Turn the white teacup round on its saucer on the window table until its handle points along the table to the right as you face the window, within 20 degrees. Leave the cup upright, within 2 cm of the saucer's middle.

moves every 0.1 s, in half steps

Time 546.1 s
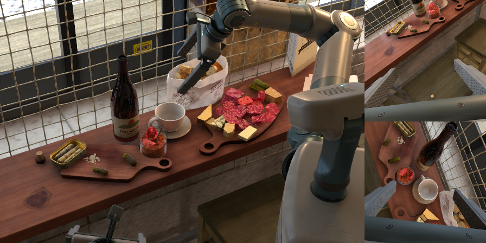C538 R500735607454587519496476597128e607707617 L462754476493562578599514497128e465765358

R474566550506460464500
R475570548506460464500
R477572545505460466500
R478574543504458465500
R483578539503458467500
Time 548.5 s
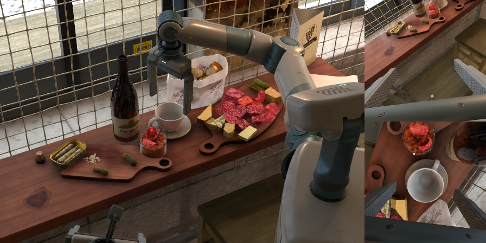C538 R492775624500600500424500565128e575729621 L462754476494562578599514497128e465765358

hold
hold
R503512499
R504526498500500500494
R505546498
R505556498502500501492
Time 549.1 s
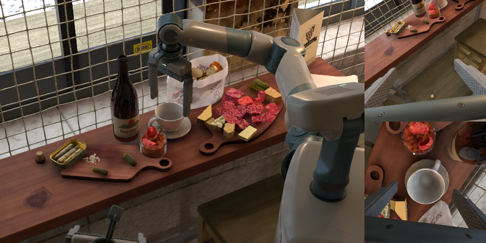C538 R493778624500600500424500565122e576729621 L462754476494562578599514497128e465765358

R505560498
R503554499
R502544497
R501530498
R502518497
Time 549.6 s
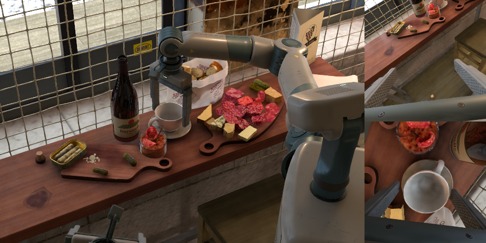C538 R493788624500600500424500565114e578731621 L462754476494562578599514497128e465765358

hold
hold
R502498497500500500465
hold
hold
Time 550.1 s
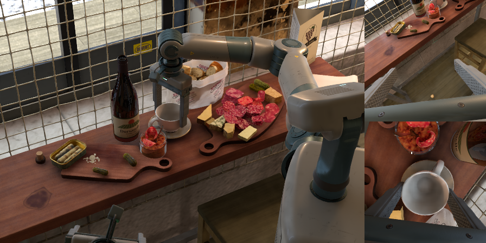C538 R493789624500600500424500565093e578731621 L462754476494562578599514497128e465765358

R501498498
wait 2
R503494499498504503500
R504490498499508506500
R504488500497520510500
R504486500496536511500
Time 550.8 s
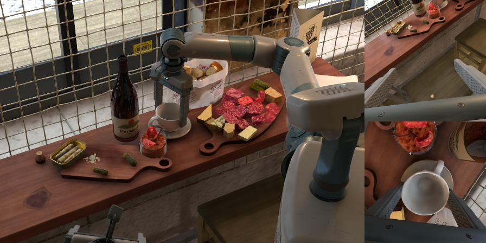C538 R493789624497600500428498570093e580730621 L462754476494562578599514497128e465765358

R504488500495556509500
R503490499494574506500
R503492499495592502500
R501494498493608501500
R502494497492618498500
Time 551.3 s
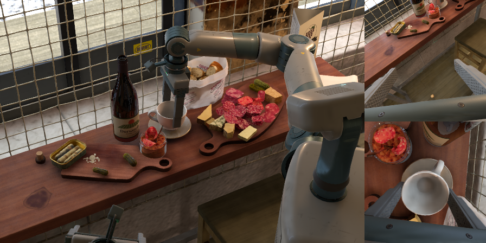C538 R493788625493600498474500597093e583727621 L462754476494562578599514497128e466765358

R502496497492624498500
R502496497492624498500
R502496497492626498500
R501496498492626498500
R501496498492626498500
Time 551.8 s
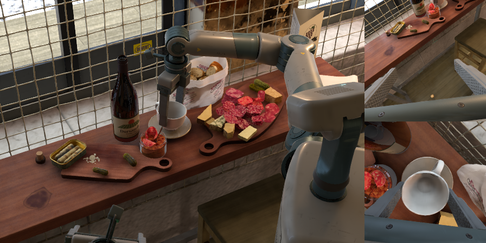C538 R493788624493600498553505585093e583727621 L462754476494562578599514497128e466765358

R501496498492626498500
R502496497492626498500e497496501
R504496498492626498500
R504496498492626498500
R504496498492626498500
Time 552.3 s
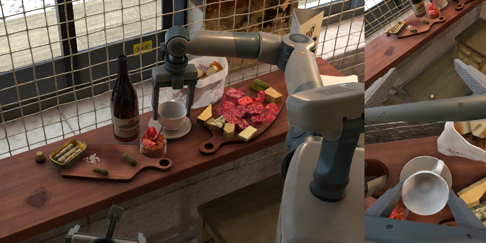C538 R494788624493600498598507518093e583727621 L462754476494562578599514497128e465765358

R501496498492624498500
R501496498494616499500
R501496498495604497500
R501496498496586495500
R498498499498570492500
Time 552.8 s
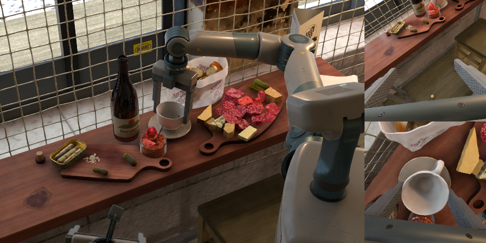C538 R493788625494600499586505450093e583727621 L462754476493562578599514497128e465765358

R498502499501550489500
R497504498502534488500
R498506499503520490500
R499504497
R501502498
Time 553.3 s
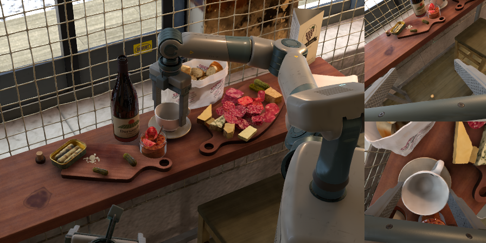C538 R493789625500600500575500434093e578731621 L462754476494562578599514497128e465765358

hold
hold
hold
R501498498500500500524
hold
hold
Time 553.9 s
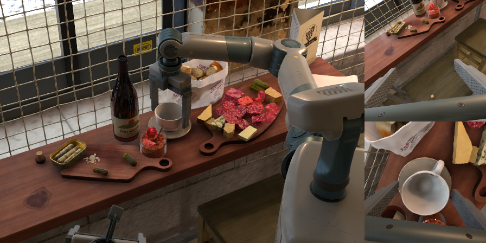C538 R493789625500600500575500434117e577731621 L462754476494562578599514497128e465765358

R502498497
R502496497
R502484497
R504468498
R504442498501500503500
R505418496503500506500
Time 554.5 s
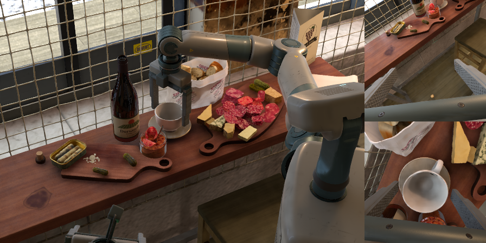C538 R493786625500600500575500434117e577730621 L462754476494562578599514497128e465765358

R511394493507500516500
R519380490510500526500
R532378488513500535500
R541386484515500538500 L504498498
R543410481513500535500
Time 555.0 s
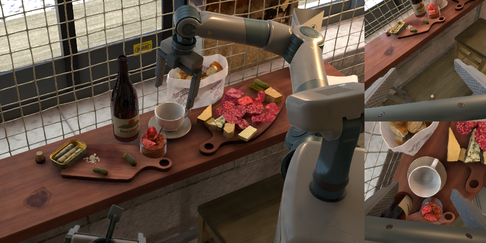C538 R496766624484598507573517434117e590719621 L462754476494562578599514497128e465765358

R536436481509500528500
R524462486505500519500
hold
hold
hold
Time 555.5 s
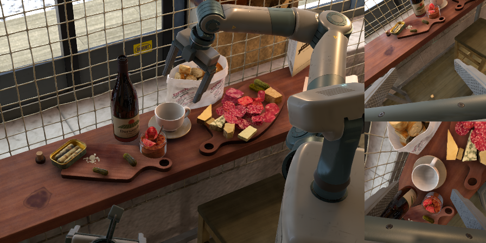C538 R500758621471595512570529435117e604707618 L462754476494562578599514497128e465765358

hold
hold
hold
hold
R502498497
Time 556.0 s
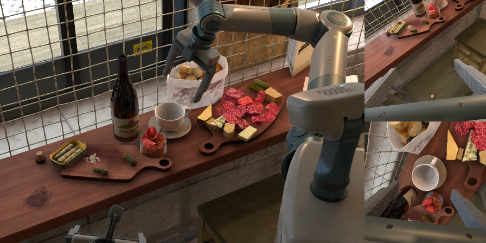C538 R501758622471595512570529435117e604707618 L462754476493562578599514497128e465765358

hold
hold
hold
hold
hold
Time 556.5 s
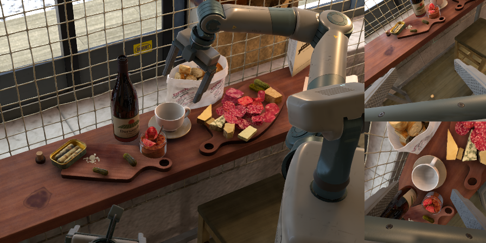C538 R501758621471595512570529435117e604707618 L462754476493562578599514497128e465765358

done
